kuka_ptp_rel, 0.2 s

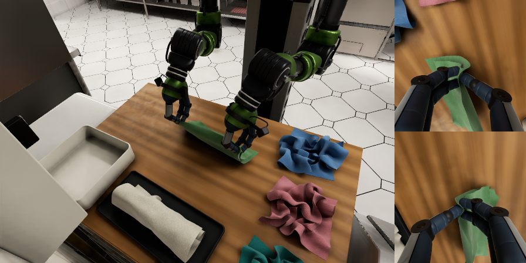R joints -18 2 115 -17 -76 -157, 525 -114 77, 8 1 -100, -99 12 -7, 0, tips 0 -5 142, 12 7 144, -12 7 144. L joints -12 6 110 11 -74 163, 549 105 76, 6 0 -100, 87 -49 5, 0, tips 0 9 143, 12 -8 145, -12 -6 144. Torso joints 686. Base. Camera 960 251 600, -57 -39 -72, -50 87 -7

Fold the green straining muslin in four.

R: PTP_REL {A1 -1.43, A2 -1.72, A3 5.23, A4 -3.54, A5 -3.38, A6 5.11}
L: PTP_REL {A1 -0.34, A2 2.22, A3 0.78, A4 2.28, A5 -3.40, A6 -3.73}
